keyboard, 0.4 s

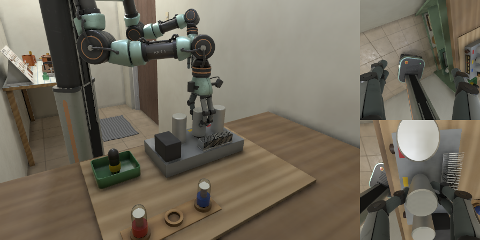R 70 307 683, 0 100 -1, 51 -1 -86, 38, tips 0 -27 145, 12 28 146, -12 27 146. L 72 214 1186, 4 94 -33, 11 -34 -94, 126, tips 0 75 145, 12 -74 147, -12 -74 147. Base. Camera 427, 1 41 91, 100 -2 0

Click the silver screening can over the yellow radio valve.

R> a3 f21 w1 x15 thumb 0 -1 0 index 0 3 1 middle 0 2 1 L> a1 w1
